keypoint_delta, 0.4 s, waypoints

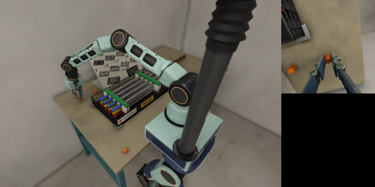R -428 704 777, -10 99 10, -71 0 -71, 20. Base. Camera 752, -1 65 76, 100 1 0

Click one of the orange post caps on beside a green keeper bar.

R569408509486500485514500513
